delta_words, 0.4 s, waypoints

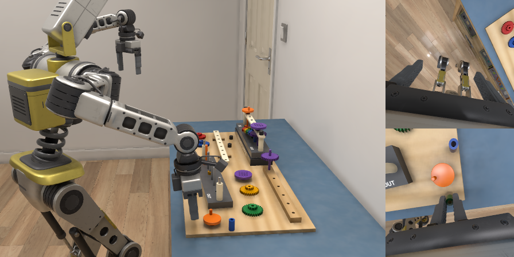R -5 556 929, 9 100 1, 12 0 -99, 15. L -267 320 1670, 0 100 0, 70 0 -71, 110. Base. Camera 610, 0 33 94, 100 1 0

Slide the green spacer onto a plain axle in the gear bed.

R right 37 up 66 away 147 tipaway 0 close 15 L right 0 B500500500
